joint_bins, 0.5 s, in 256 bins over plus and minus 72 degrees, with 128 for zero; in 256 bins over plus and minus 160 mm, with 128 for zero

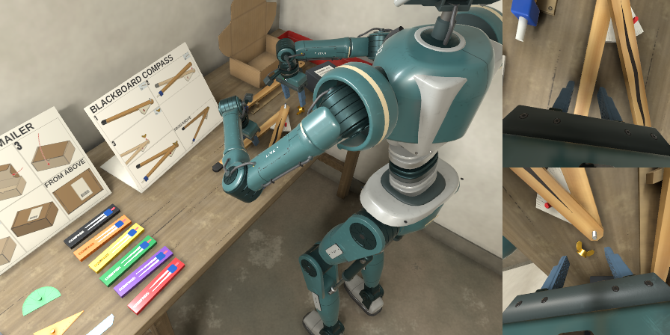R joints 61 5 -74 63 -124 100 -42, 493 -50 63, -9 -21 -97, 99 9 -11, 66. L joints 26 37 -39 91 -118 74 -47, 461 176 16, 10 -40 -91, -97 -24 0, 44. Torso joints 462. Base. Camera -357 776 976, 54 -40 -74, -59 -80 0

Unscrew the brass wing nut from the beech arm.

127 120 133 113 123 134 153 154 128 128 128 128 128 128 128 102 128 128 128 128
